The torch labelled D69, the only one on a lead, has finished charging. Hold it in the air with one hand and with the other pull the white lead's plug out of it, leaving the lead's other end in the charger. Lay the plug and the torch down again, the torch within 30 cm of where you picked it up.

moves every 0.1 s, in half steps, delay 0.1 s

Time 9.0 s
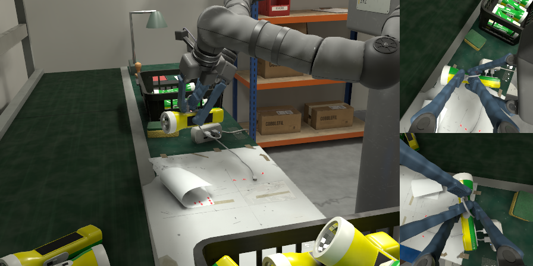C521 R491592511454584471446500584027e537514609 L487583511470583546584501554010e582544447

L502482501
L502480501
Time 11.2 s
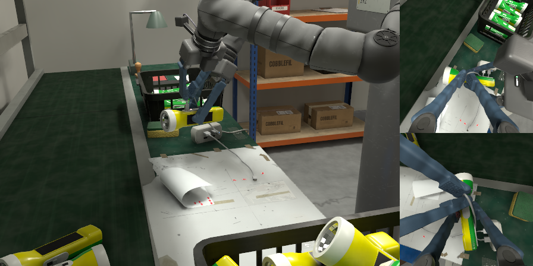C521 R491591511454583470446500584027e537514610 L488575511470583546584501554001e581541446

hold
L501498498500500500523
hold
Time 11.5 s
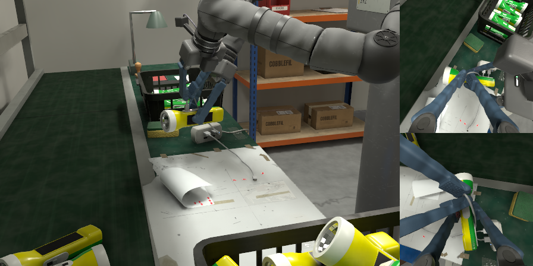C521 R491592511454583470446500584027e537514610 L488575511470583546584501554001e581541446

hold
hold
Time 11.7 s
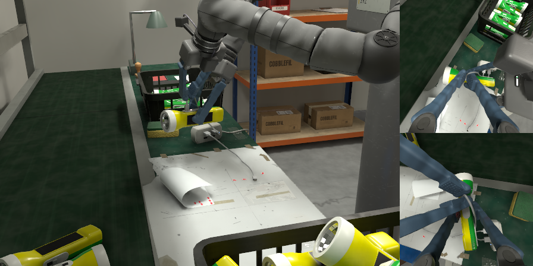C521 R491592511454584470446500584027e537514609 L488575511470583546584501554019e581541445

hold
hold
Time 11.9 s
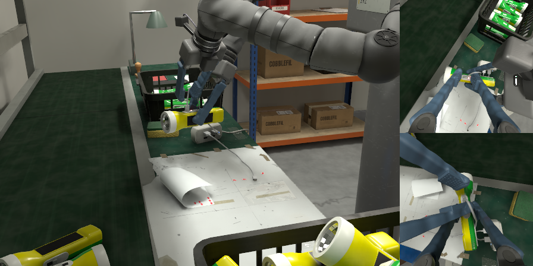C521 R491592511454584471446500584027e537514609 L488575510470583546584501554024e581541445

hold
L501506503498500499500
L499514502496500499500
L499526504495500496500
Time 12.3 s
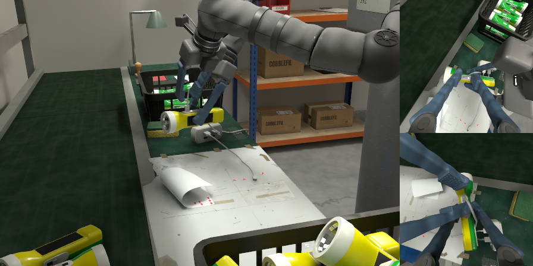C521 R491592511454584471446500584027e537514609 L488575511470584546584501554024e581541445

L497534503493500495500
L497538501493500495500
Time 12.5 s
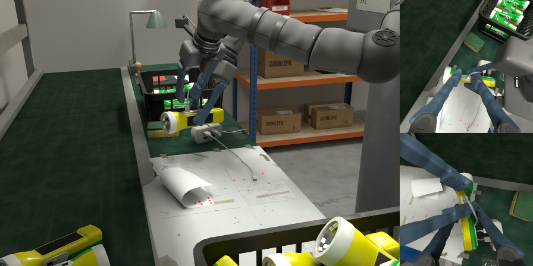C521 R492592511454584471446500584027e537514609 L488576511470584545584501554024e580541446

L496536500
L497530501494500498500
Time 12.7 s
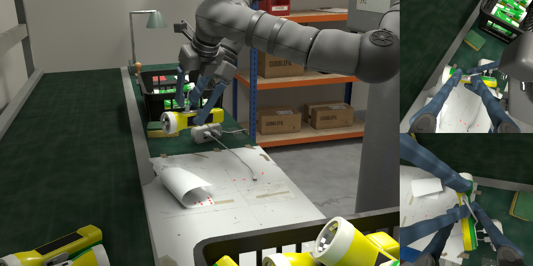C521 R491593511454584471446500584027e537514609 L488579511472586543584501553024e580541447

L497522501
L499512502
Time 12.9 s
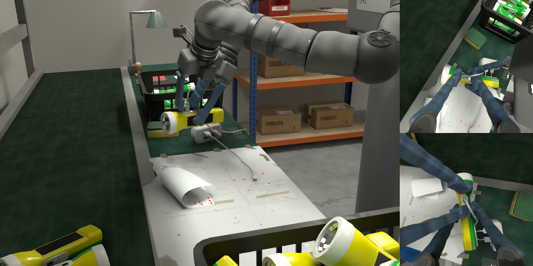C521 R491592511454584471446500584027e537514609 L487582511472586542585501553024e579542448

hold
hold
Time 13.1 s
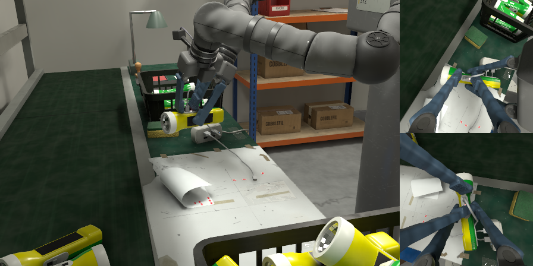C521 R491593511454584471446500584027e537514609 L487583511472587541585501553024e579542448

L500502500500500500476
hold
hold
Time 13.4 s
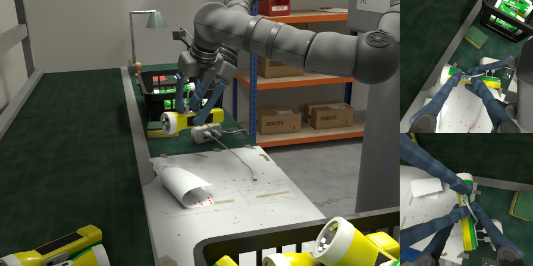C521 R491593511454584471446500584027e537514609 L487583511472587541585502553024e579542448

L500502500
hold
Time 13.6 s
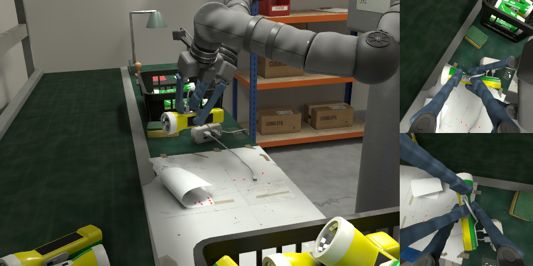C521 R492593511454584471446500584027e537514609 L487583511472587541584502553012e579542448

hold
hold
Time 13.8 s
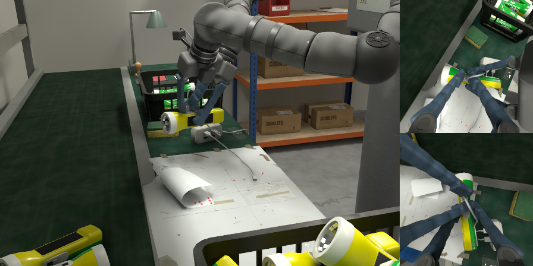C521 R492593511454584471446500584027e537514609 L487584511472587541584502553010e579542448

hold
L502494501
L502486501
L502480501
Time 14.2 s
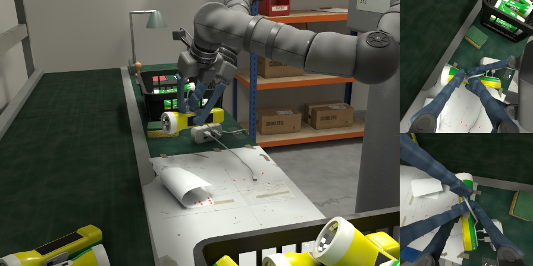C521 R492592511454584471446500584027e537514609 L487583511472587541584502553010e579542448

L503476503
L503474503
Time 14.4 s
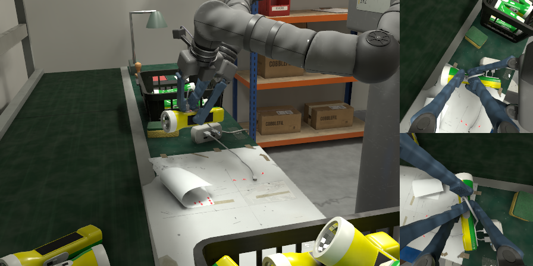C521 R492592511454583470446500584027e537514609 L487582511472587541584502554010e579541448

L503470503
L502468505
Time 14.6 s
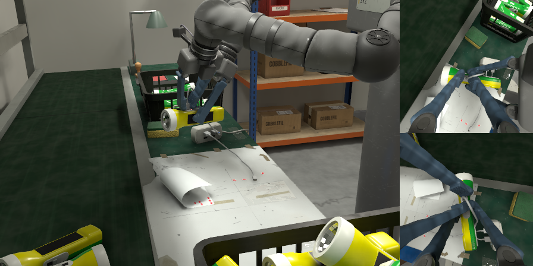C521 R492591511453583470446500584027e537513610 L487582511472587540584502554010e579541448

L502466505
L502464505
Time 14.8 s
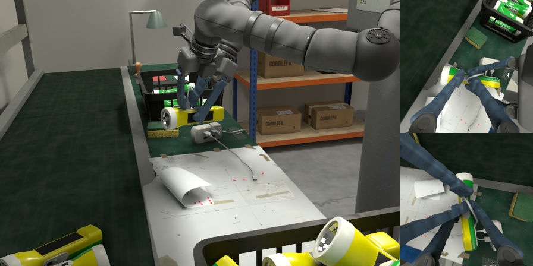C521 R492590511453583469445500584027e537513610 L487581511472587540584502554010e578540447

L500462504
L500462504
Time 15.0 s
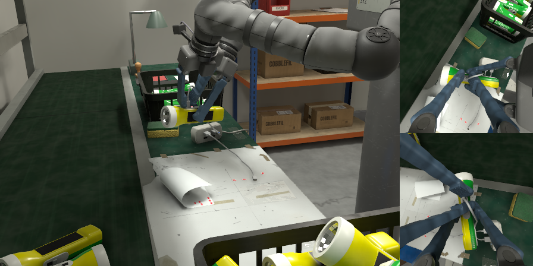C521 R491590511453583469445500584027e536513610 L488580511473587540584502554010e578540447

L499462504
L499462504
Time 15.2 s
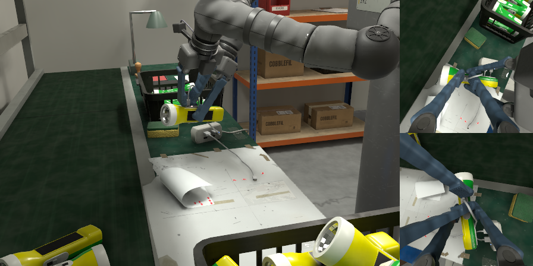C521 R491589511453582469445500584027e536513610 L488579511473587540584502554010e578539447

L499462504
hold
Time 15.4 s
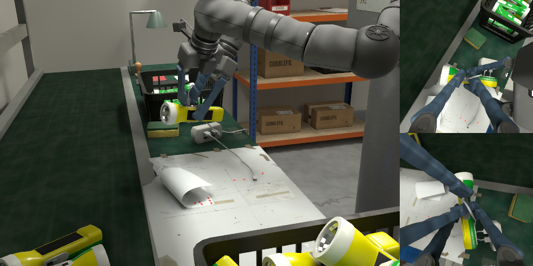C521 R491589511453582469445500584027e536512610 L488578511473587540584502553010e578539447

hold
hold
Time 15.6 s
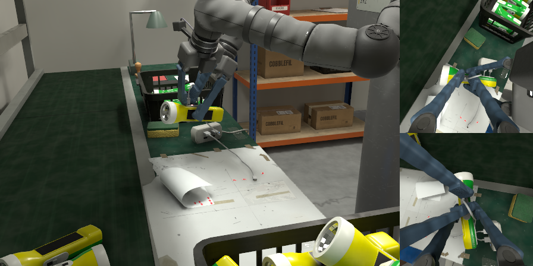C521 R491589511452582469445500584027e536512610 L488578511473587540585501553010e578539447

hold
hold
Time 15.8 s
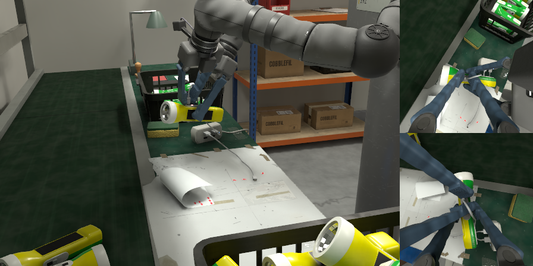C521 R491589511453582469445500584027e536512610 L488578511473587540585501553010e578539447

L497466501
L500450500
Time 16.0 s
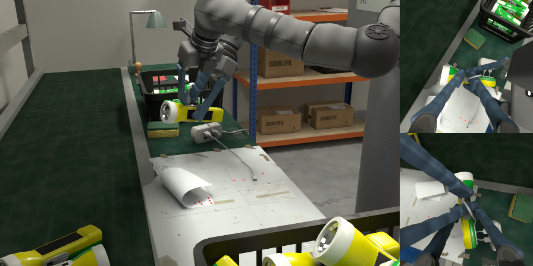C521 R491589511453582469445500584027e536513610 L488578511473587540584501553010e578538447

L500448500
L501464496
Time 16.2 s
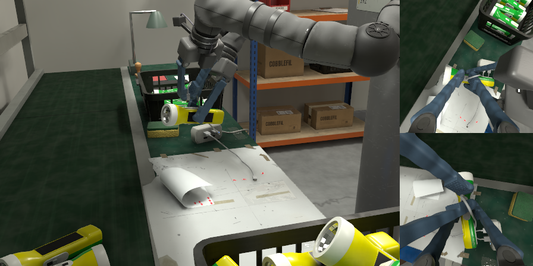C521 R491592511454584471446500584027e537514609 L488572512472587541584502553010e577536446

L500502500
L497506501
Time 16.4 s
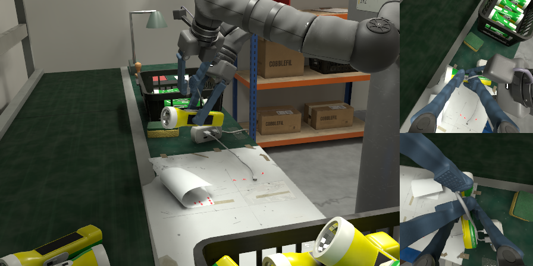C521 R491592511454584471446500584027e537514609 L488571511472587541585502553010e577536446

L499506502
hold
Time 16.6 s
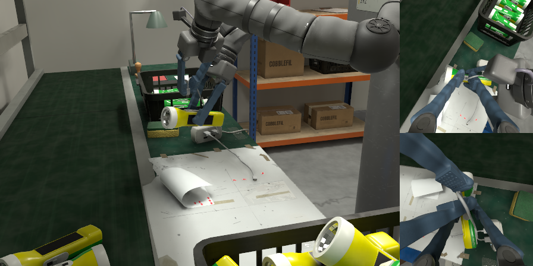C521 R491592511454584471446500584027e537514609 L488572512472587541585502553010e577536446

hold
R493508491501506496500 L493512491500506500500
R486520480503512493500 L484526479501512498500
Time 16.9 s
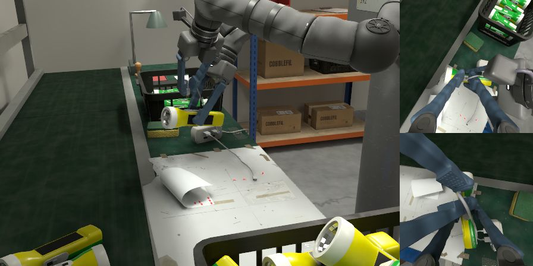C521 R491593511454584471446500584027e537514609 L488572512473587541585502553010e577536446

R477536466504520489500 L474544467501520496500e487502517
R472548460507528488500 L470558461501526496500
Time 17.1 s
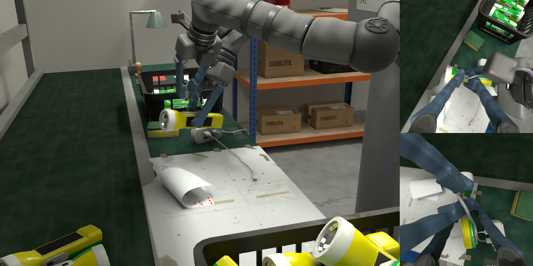C521 R490594510455585473449500586027e537515607 L487574510474587542586501550010e577536447

R470560459507532486500 L469572463502530494500
R475568463507532486500 L473580464504530495500
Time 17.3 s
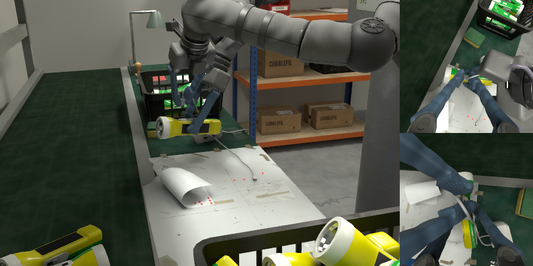C521 R488598506457588478455501590027e539517600 L484579507479587545590499544010e575536448

R483570472504526489500 L479582475503524499500
R490566481503518493500 L487576482501518503500
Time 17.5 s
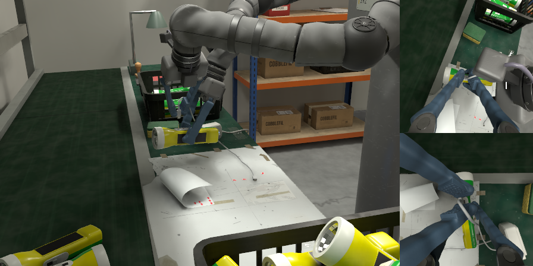C521 R486604503459590484464500593027e542520590 L482585504485587547593497536010e573536451

R495552490501510496500 L495564492498510506500
R498538495 L499548497497504507500
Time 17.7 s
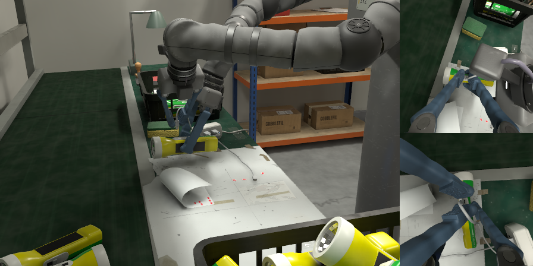C521 R485609502461591486468500595027e546524583 L481591503486586548595498531010e572536454

R498522499 L502530501
hold
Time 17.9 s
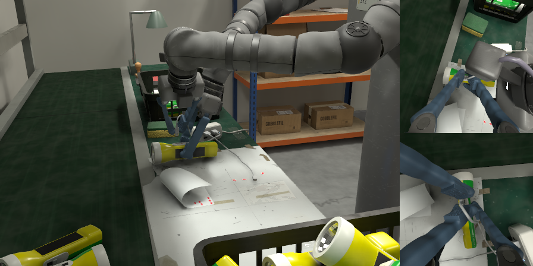C521 R485612502461591487469500595027e548526580 L481595503485587548595500530010e572538455

R500504500
hold
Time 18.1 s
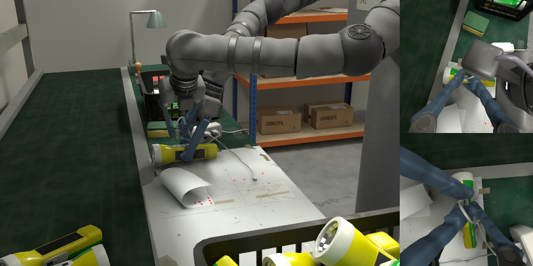C521 R485613502461591487469500595027e549527580 L481596503484587547595501530010e573539454

hold
R500502500500500500540
R500500500500500500540
R500500500500500500540
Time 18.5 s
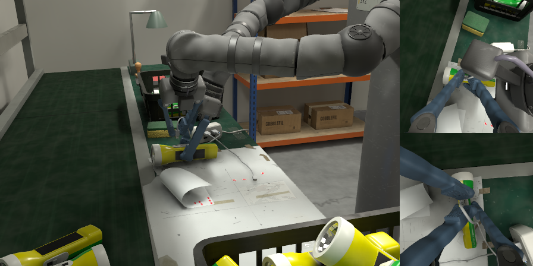C521 R485613502461591487469500595027e549527579 L481596503484587547595501530010e573539454

R500500500500500500540
R498500499499500502540
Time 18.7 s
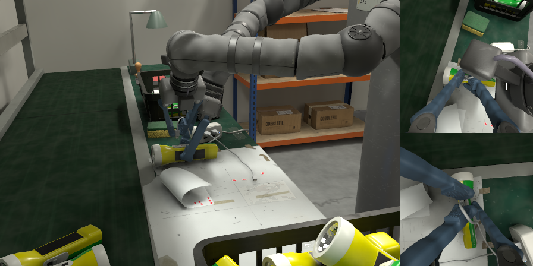C521 R485613502461591487469500595048e549527579 L481596503484587547595501530010e573539454

R498500499500500500524
hold
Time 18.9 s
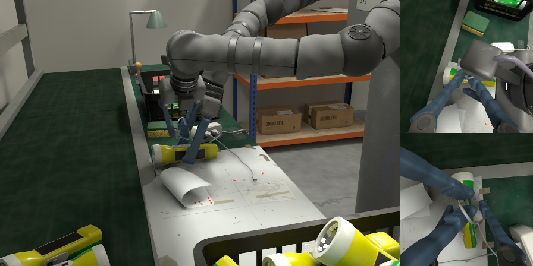C521 R485613502461591487469500595067e549527579 L481596503484587547595501530010e573539454

R500500500500500500500
hold
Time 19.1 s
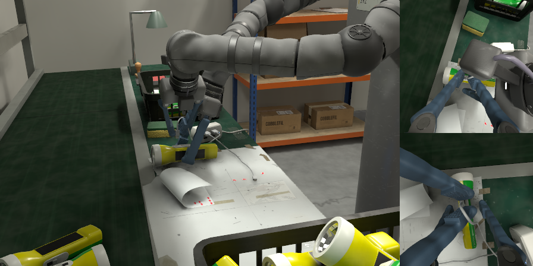C521 R485613502461591487469500595067e549527579 L481596503484587547595501530010e573539454

hold
R500500500
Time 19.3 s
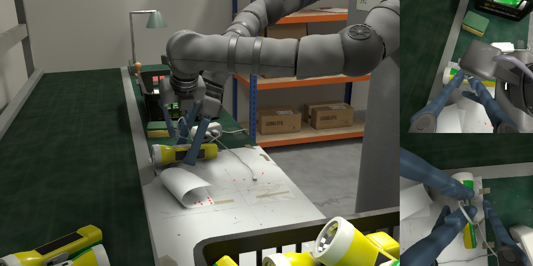C521 R485613502461591487469500595085e549527579 L481596503484587547595501530010e573539454

hold
R506492502
R515480506
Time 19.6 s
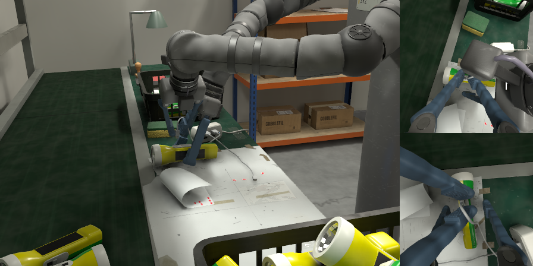C521 R485613502461591487469500595085e549527579 L481596503484587547595501530010e573539454

R532460512
R551440519
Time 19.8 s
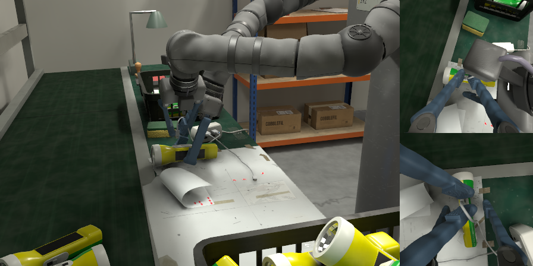C521 R485612502461591487469500595085e548526581 L481596503484587548595501530010e573539454

R566422524
R574412530
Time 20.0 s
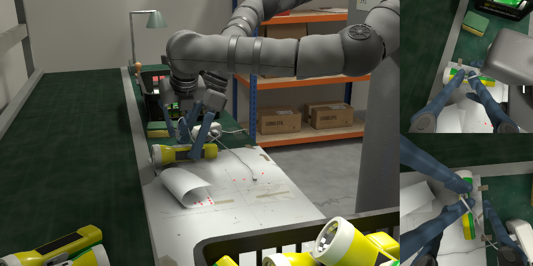C521 R489608503460591487469500595085e545523585 L481596503484587548595501530010e573539454

R579408534 L497500509
R582406537 L491498529
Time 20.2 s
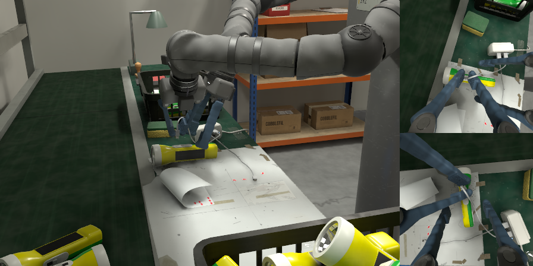C521 R494601505460591487469500595085e542518591 L481596503484587548595501530010e573539454

R579412536 L486500555
R568424534 L481506580
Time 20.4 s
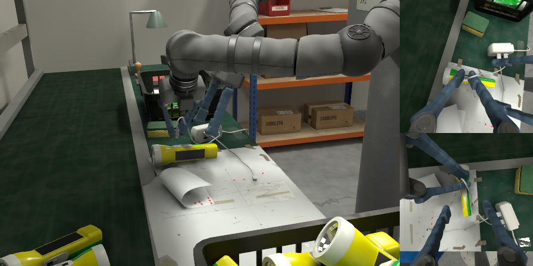C521 R501594508460591487469501595085e539512596 L481596504484586548595501530010e572539455

R550444525 L478524588
R530468516 L480552582e478524571
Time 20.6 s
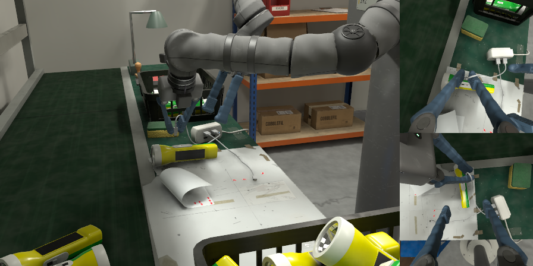C521 R506587510460591486469501595085e538507600 L479596509484587548595500530010e570539458

L483570564e486532567
L490578539
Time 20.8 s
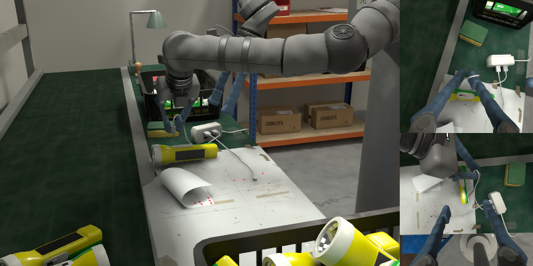C521 R510584512460591487469501595085e537504602 L477599517485587547595500530010e568540464

R500498500 L495570519
L499554508
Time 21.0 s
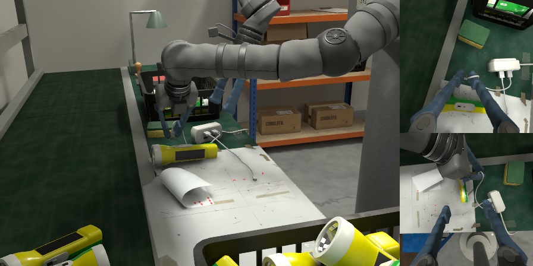C521 R510583512461591487469500595085e537503602 L476607521485587548595500530010e567544471

L500534504
L500518500
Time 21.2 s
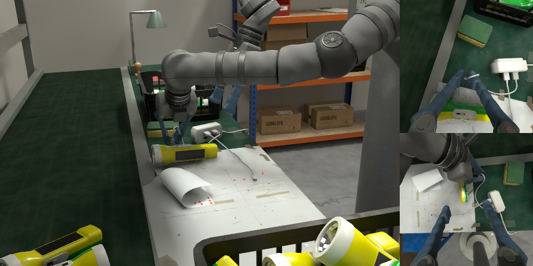C521 R510583512461591487469500595085e537503602 L476611521484587548595500530010e567545472

hold
hold
